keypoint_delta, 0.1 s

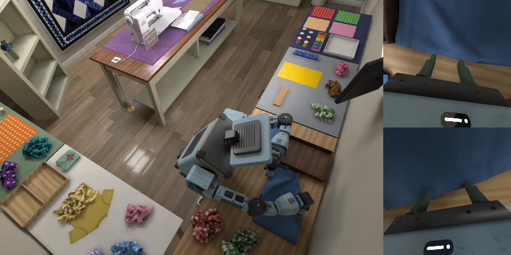R 591 1543 356, 9 99 -5, 47 0 88, 81. L 440 1459 569, 17 98 -10, -51 0 -86, 52. Base. Camera 1576, -6 82 56, 100 8 0

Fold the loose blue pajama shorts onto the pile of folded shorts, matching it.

R500500499502501507499499497 L487514470500498494506498501 B500500500
